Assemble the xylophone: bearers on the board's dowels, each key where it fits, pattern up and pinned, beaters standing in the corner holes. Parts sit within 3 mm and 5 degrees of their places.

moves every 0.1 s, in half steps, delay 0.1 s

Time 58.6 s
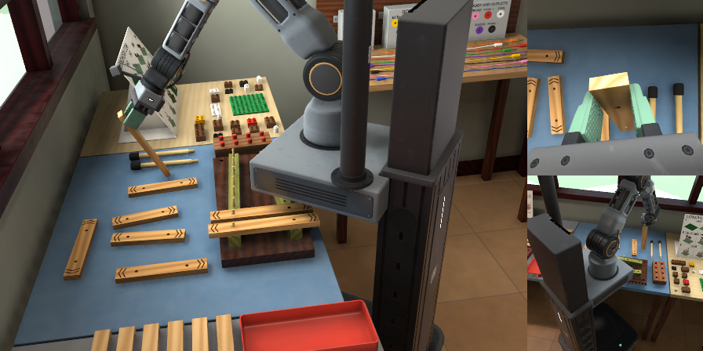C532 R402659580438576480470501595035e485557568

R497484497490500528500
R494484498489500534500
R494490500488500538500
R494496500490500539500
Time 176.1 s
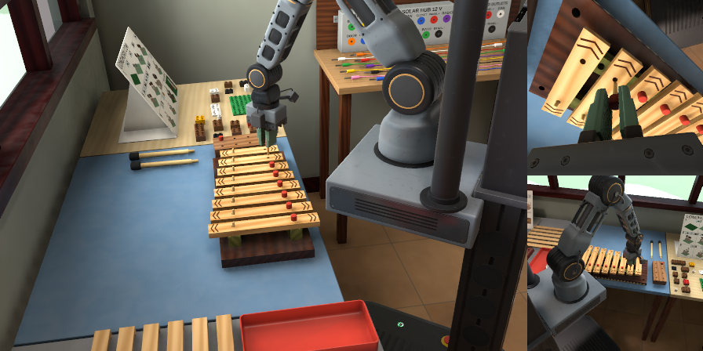C532 R495676575499600501581501442012e533554550

R500504500
R498508501499500498500
R498512499
R500516500
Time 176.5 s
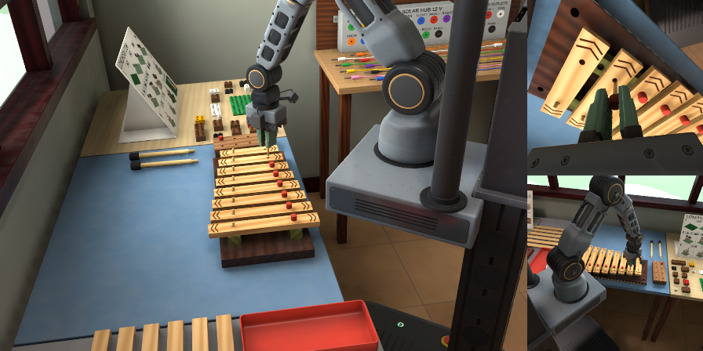C532 R494677575500600500581500442012e533555551

R502518501
R502518501
R500516500
R500518500
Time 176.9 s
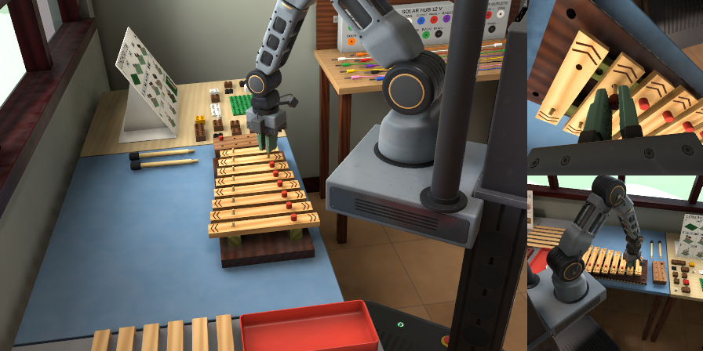C532 R495681575501600500581499442012e531557552

R500524500
R500530500
R500522500
hold
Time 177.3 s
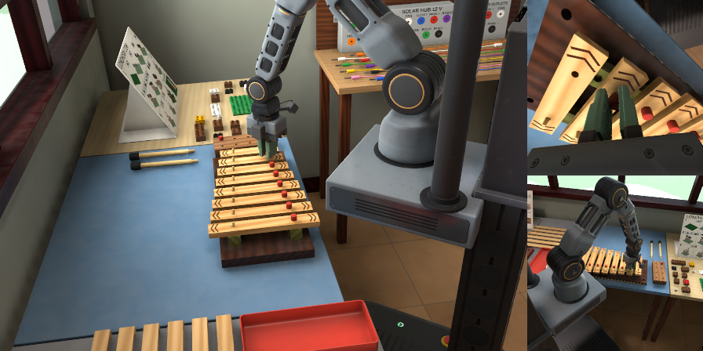C532 R495685575501600500581499442012e528561554

hold
R500502500500500500514
hold
hold
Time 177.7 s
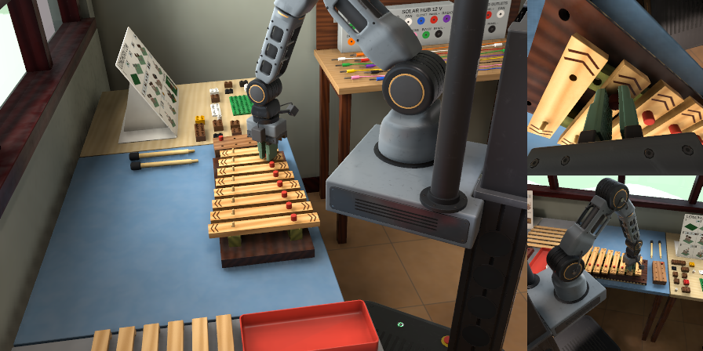C532 R495687575501600500581500442012e528561554

hold
hold
hold
R500496500
R500480500
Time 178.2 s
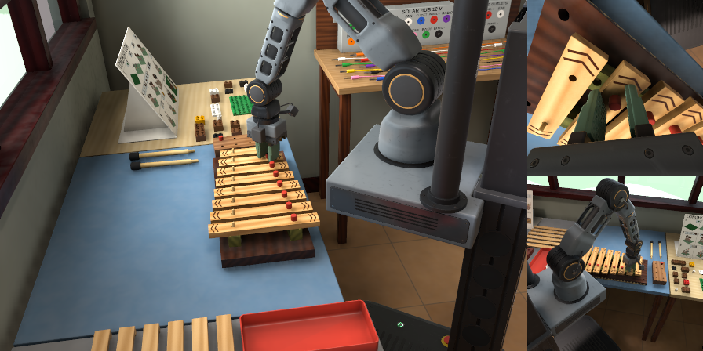C532 R495687575501600500581499442026e527561554

R496462505
R475460531
R453468560
R439484579
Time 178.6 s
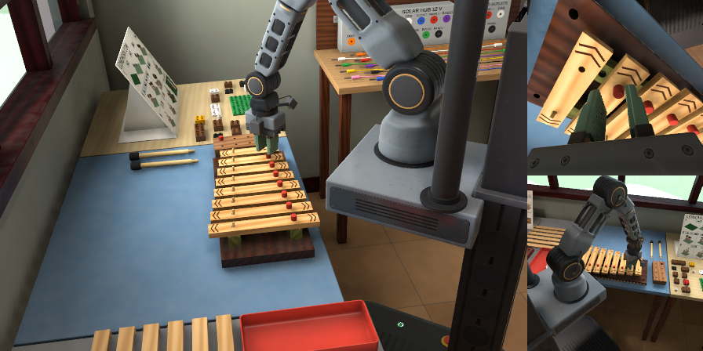C532 R493681577500600500581500442026e530559553

R433496586
R433504587
R431506587500500500500
R433510587
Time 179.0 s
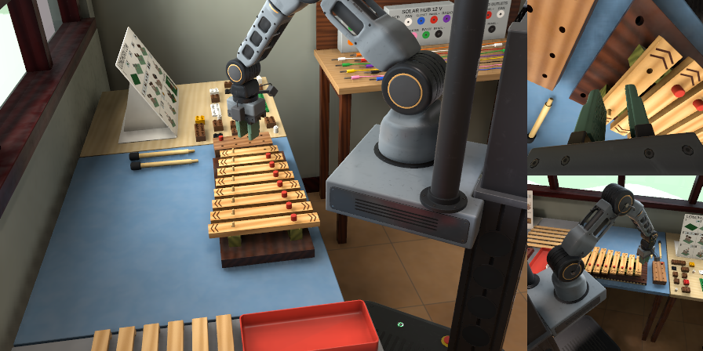C532 R479679595501600500581499442026e526567560

R431512587
R433520586
R437528580
R453536560
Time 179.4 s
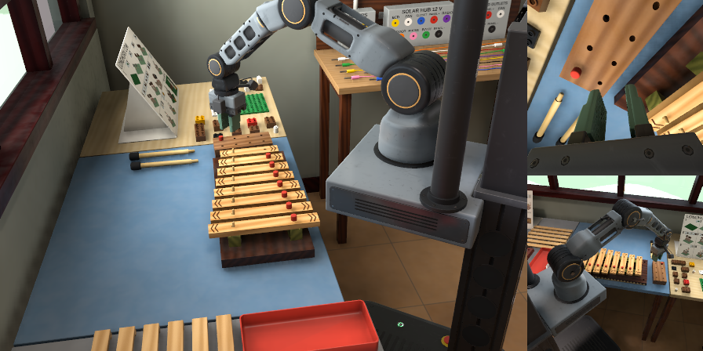C532 R467681611501600499581499442026e520585569

R469538539
R485524519
hold
R500500500
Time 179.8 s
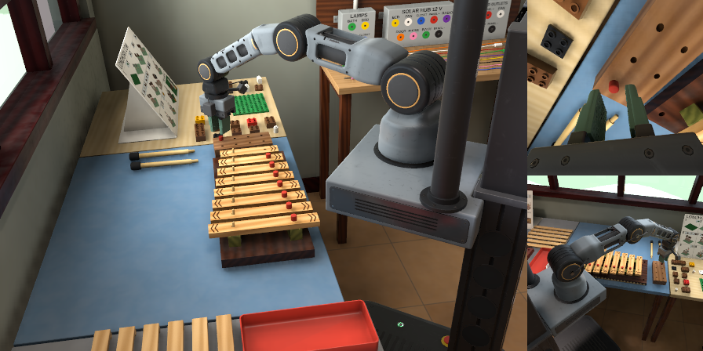C532 R458689622501600499581499442026e517603573

hold
R500504500
R500518500
R501532498501502502500
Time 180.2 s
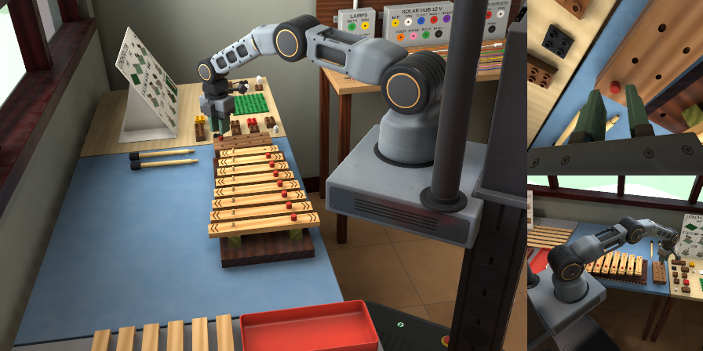C532 R458689622501600500581499442026e517603573

R500534500
R500528500
R500516500
hold
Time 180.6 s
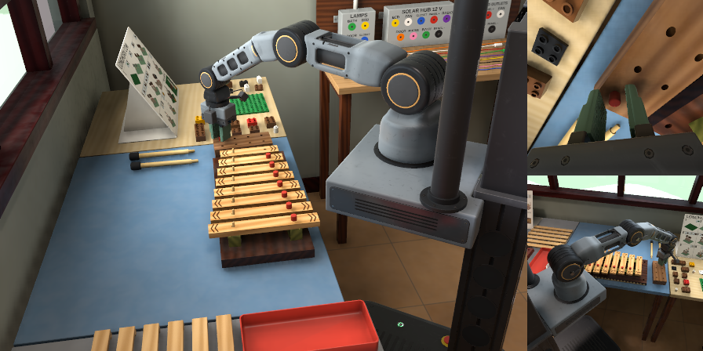C532 R458695622500600500581500441026e516607573

hold
R500500500500500500474
hold
hold
hold
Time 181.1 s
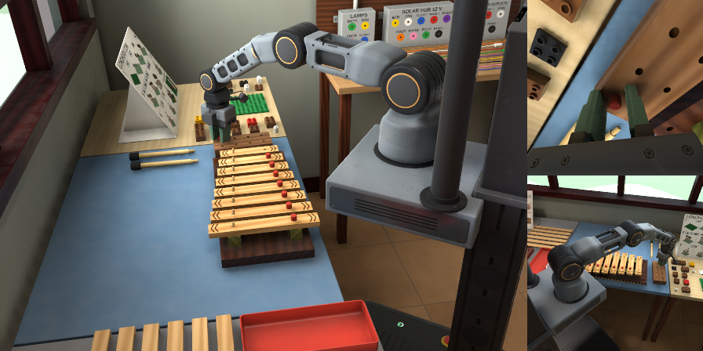C532 R458696622500600500581500441026e516608573

hold
hold
R500494500
R500460500
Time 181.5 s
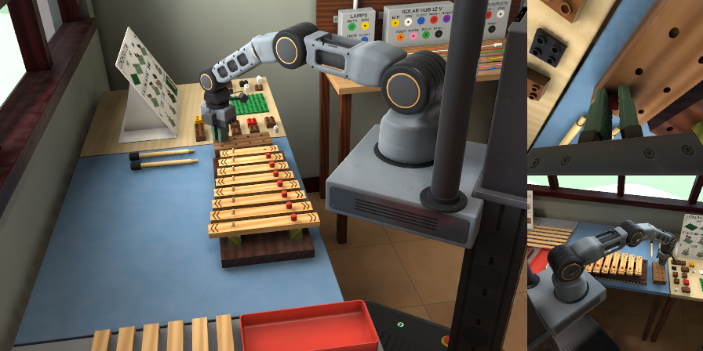C532 R458696622500600500581500441012e516608573

R501424498
R509404490
R523414477
R542436460
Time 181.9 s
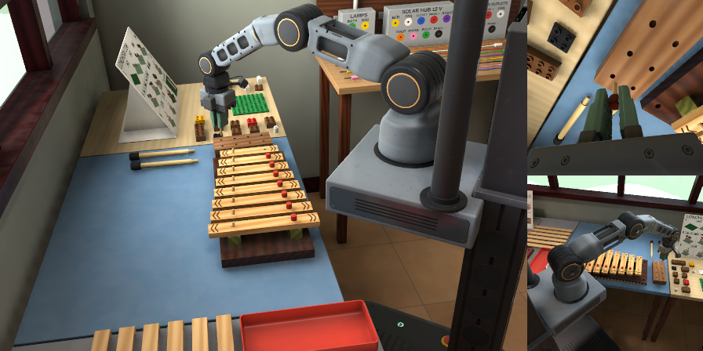C532 R459681621499600501581501441012e517596572

R557464443
R566484433
R571496430
R571502428
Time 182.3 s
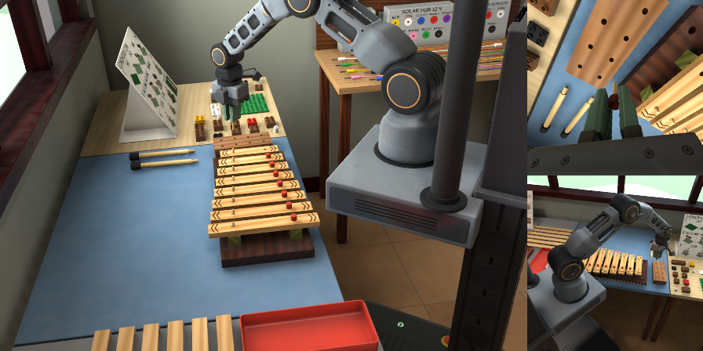C532 R471674609499600501581501441012e523575566

R571504428
R569506430
R565508435
R553512448
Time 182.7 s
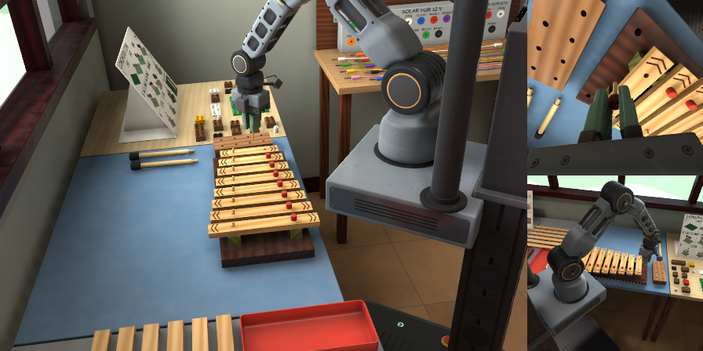C532 R486675594499600501581501441012e530562559

R537514462
R518510480
hold
hold
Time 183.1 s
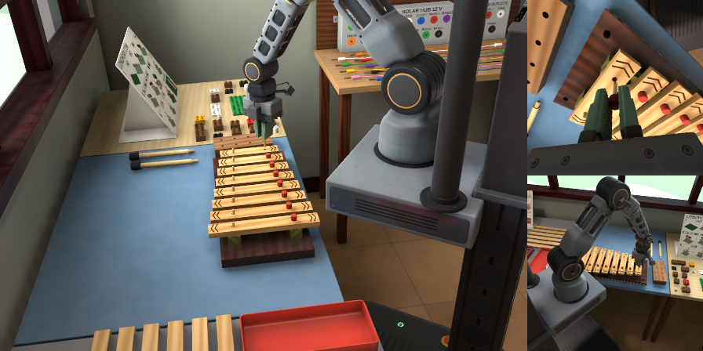C532 R492677587500600500581501441012e533558556

hold
R501504502498498499500
R501508502
R499512502
R499516502
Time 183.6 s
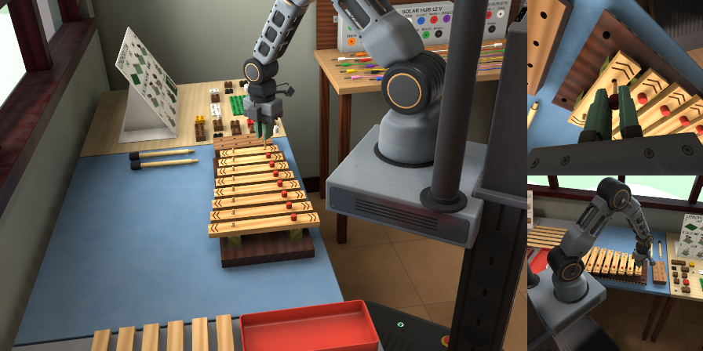C532 R492678588500600499581500442012e532559557

R500518500
R500518500
R500516500
R500518500
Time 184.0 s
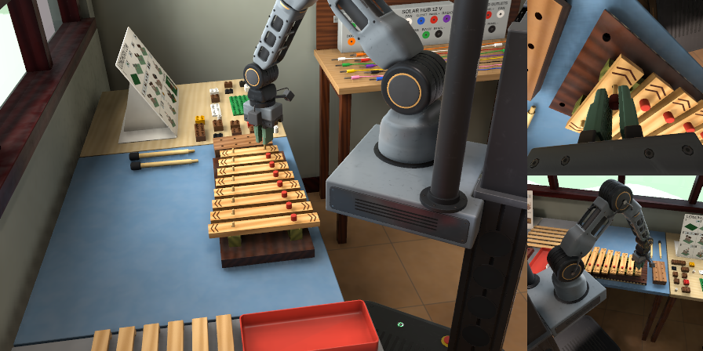C532 R492681588500600499581500442012e531561558

R500526500
R500530500
R500522500
R500508500
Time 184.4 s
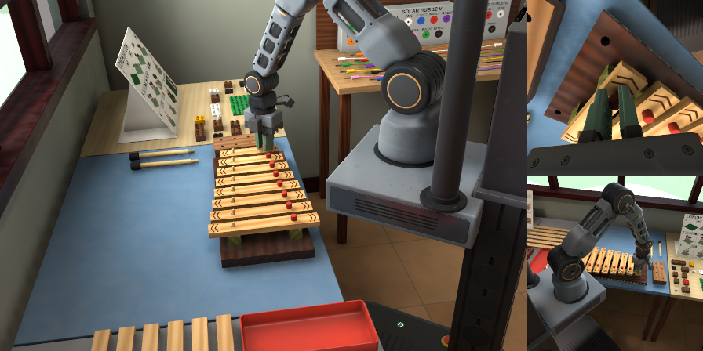C532 R492687588500600499581500442012e529564560

hold
hold
R500502500501500498518
hold
hold
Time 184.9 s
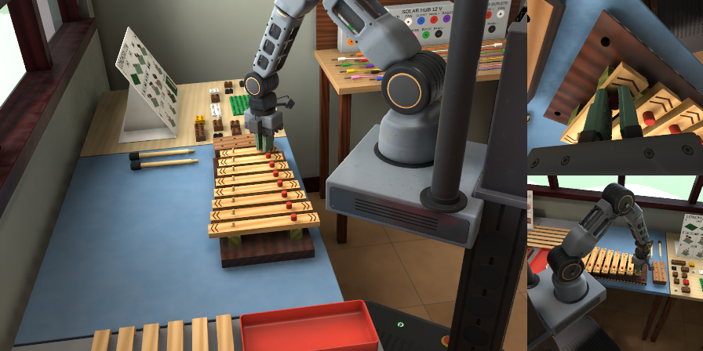C532 R492687588500600500581500442012e528565560

hold
hold
hold
R500488500
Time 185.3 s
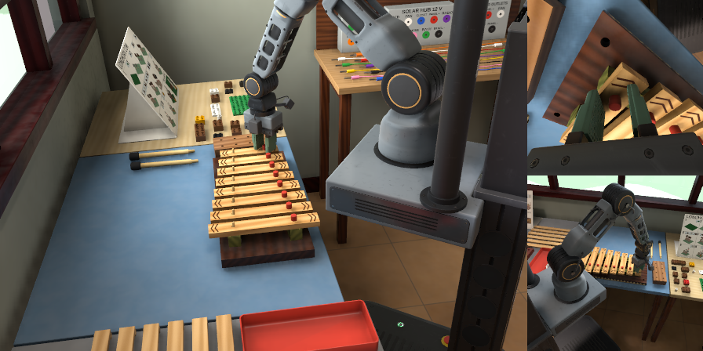C532 R492687588501600500581499442030e528565560

R500470500498500501500
R480460497502514499500
R442464491511538489500
R409476484517556482500
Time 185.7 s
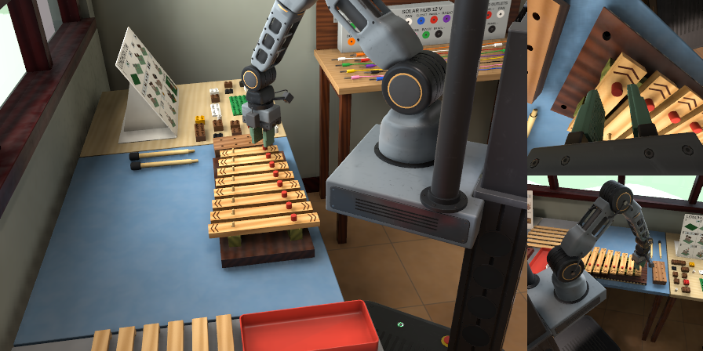C532 R490681587502600501577499436030e529562558

R396492480518562478500
R394506479516564478500
R394516479513564476500
R408526479510558478500
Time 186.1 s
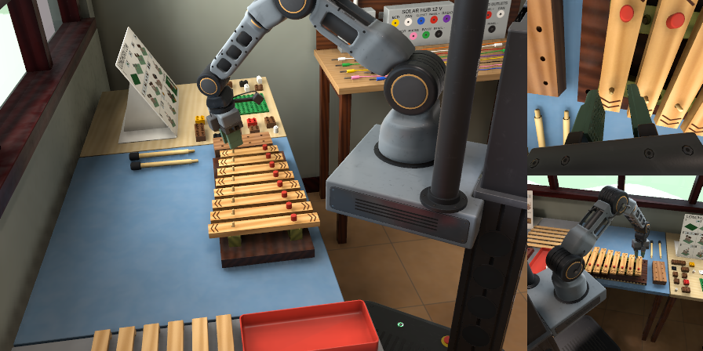C532 R468680583520598508542499409030e517572552

R436534485507546481500
R465530491503530488500
R485514496501514496500
hold
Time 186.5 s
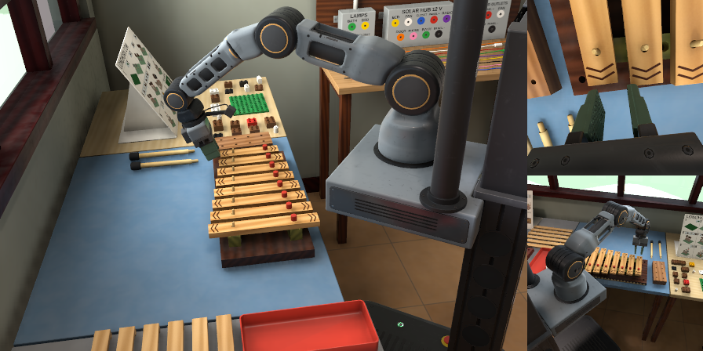C532 R456686580534594504514499401030e506593551

hold
hold
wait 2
R499500502
hold
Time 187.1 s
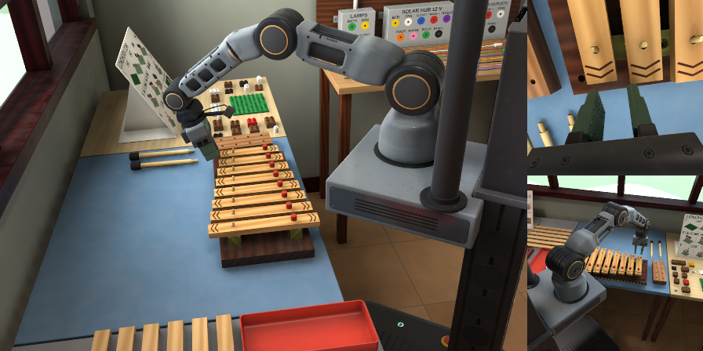C532 R456686580534594504514500401030e506593551

hold
hold
B504500500
B514500500
B529500500
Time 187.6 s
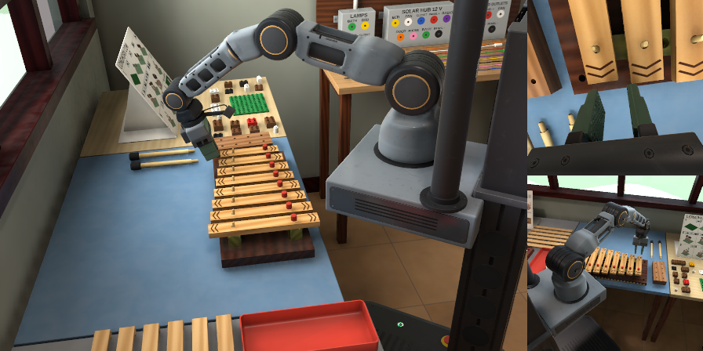C532 R456686581534594504514500401030e505594552

B544500499
B554500499
B559500499
B559500500
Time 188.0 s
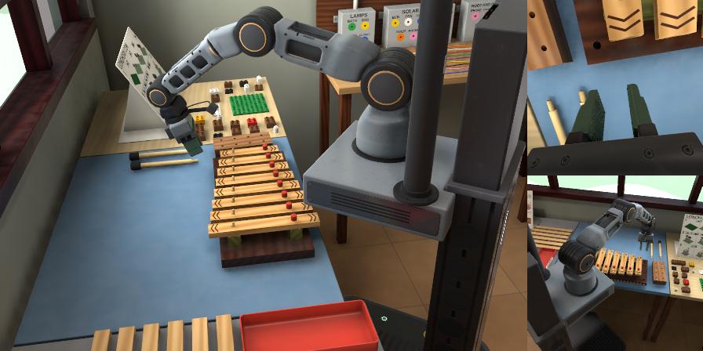C532 R441686589533594504514500401030e491594560

B554500500
B544500500
B531500500
B516500500
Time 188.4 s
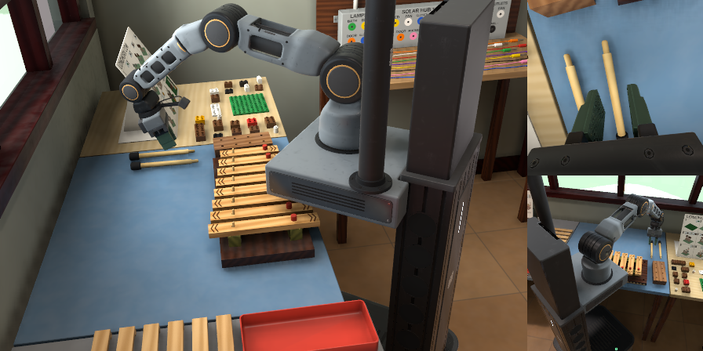C532 R422686601534594504514500401030e472594571

hold
hold
hold
hold
